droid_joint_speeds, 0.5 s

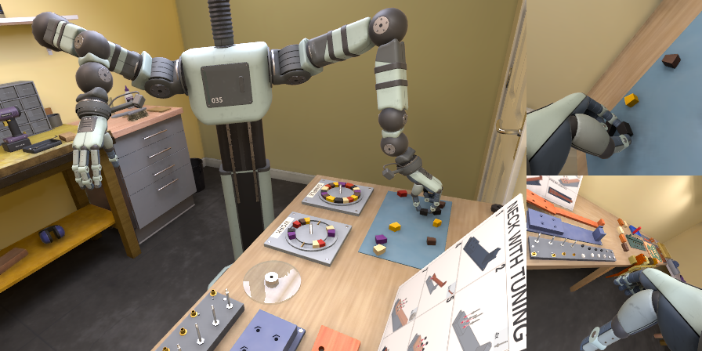R joints 140 45 48 115 57 5 -25, 519 -232 272, 0 0 -100, 100 0 0, 81, tips 13 -10 103, 18 89 104, 3 90 105, -11 90 102. L joints 125 47 -13 108 21 31 14, 379 525 22, 1 -1 -100, -49 -87 0, 6, tips 13 -25 104, 13 -51 105, 6 -36 59, -8 -34 52. Torso joints 824. Base. Camera 1124 117 526, -90 -3 -43, 1 100 -9

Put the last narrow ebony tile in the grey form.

[0.00, 0.00, 0.00, 0.00, 0.00, 0.00, 0.00, 0.00, 0.000, 0.000, 0.000, 0.000, 0.000, 0.000, 0.000, 0.000, 0.000, 0.000, 0.000, 0.000, -0.16, -0.48, 0.66, 0.25, 1.05, -0.34, 1.49, 1.00, 0.000, 0.000, 0.000, 0.000, 0.000, 0.000, 0.000, 0.000, -0.009, 0.000, 0.000, -0.006, 0.000, 0.000, 0.000, 0.000]
